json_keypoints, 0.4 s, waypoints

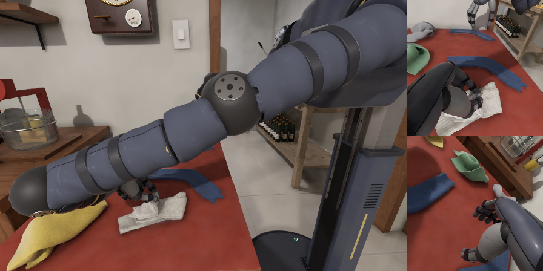R 467 -170 908, 0 -1 -100, 98 18 0, 66, tips 15 6 124, 21 87 125, 4 87 125, -12 88 121, -27 88 110. L 538 170 868, -65 -18 -74, -17 98 -9, 0, tips 15 -37 123, 16 -55 124, 6 -44 65, -10 -42 57, -22 -42 52. Base. Camera 417 548 1161, -1 -94 -35, -100 2 -3
{"right": {"points": [466.2, -169.5, 1028.2, 424.3, -177.8, 908.1, 508.9, -162.4, 908.4], "thumb": [14.6, 6.3, 124.4], "index": [21.1, 87.3, 125.4], "middle": [3.9, 87.2, 125.4], "ring": [-12.4, 88.0, 121.2], "little": [-27.0, 88.1, 109.5]}, "left": {"points": [615.9, 191.6, 956.5, 536.1, 179.3, 867.1, 539.5, 159.7, 869.0], "thumb": [15.3, -37.4, 122.7], "index": [16.4, -55.3, 123.7], "middle": [6.3, -44.0, 64.6], "ring": [-10.3, -42.1, 57.2], "little": [-21.9, -41.6, 51.9]}, "base": [0.0, 0.0, 0.000]}

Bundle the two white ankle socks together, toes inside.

{"right": {"points": [465.4, -169.2, 1028.3, 424.1, -177.8, 907.9, 509.0, -162.5, 908.6], "thumb": [14.6, 6.1, 124.4], "index": [21.0, 87.5, 125.4], "middle": [3.9, 87.4, 125.4], "ring": [-12.3, 88.2, 121.2], "little": [-27.7, 89.1, 109.4]}, "left": {"points": [614.2, 190.9, 963.1, 547.6, 180.6, 863.3, 551.0, 160.9, 865.1], "thumb": [15.6, -38.5, 122.0], "index": [16.1, -53.5, 123.1], "middle": [6.2, -44.5, 65.6], "ring": [-10.6, -42.5, 57.8], "little": [-21.4, -41.1, 52.3]}}
